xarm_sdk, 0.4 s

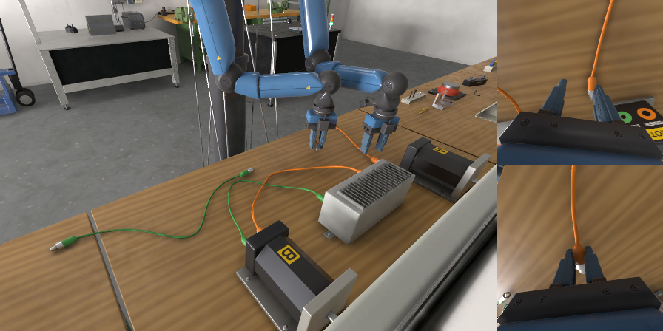R 379 53 54, 0 0 -100, 61 79 0, 20. L 518 181 63, 0 0 -100, 40 92 0, 48. Base. Camera 886 -642 546, -64 49 -59, 60 80 2
right.set_servo_cartesian([379.0, 52.5, 53.7, 179.9, -0.1, 142.2])
right.set_gripper_position(183)
left.set_servo_cartesian([517.8, 180.8, 63.4, 180.0, -0.3, 156.7])
left.set_gripper_position(433)
base.move(0.0, 0.0, 0.0)

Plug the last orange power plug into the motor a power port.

right.set_servo_cartesian([379.2, 52.8, 53.6, 180.0, -0.1, 142.2])
right.set_gripper_position(0)
left.set_servo_cartesian([536.9, 207.6, 40.4, 179.7, -0.1, 168.4])
left.set_gripper_position(485)
base.move(-0.1, 0.2, 0.0)
